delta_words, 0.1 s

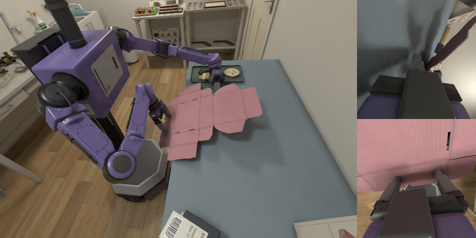R -125 632 567, 34 94 -5, -13 0 -99, 94. L 163 599 729, 0 46 -89, 1 -89 -46, 0. Base. Camera 623, -7 73 68, 99 10 0

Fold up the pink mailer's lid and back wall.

R right 0 tipaway 0 close 1 L left 6 down 1 near 49 tipnear 1 B500500500
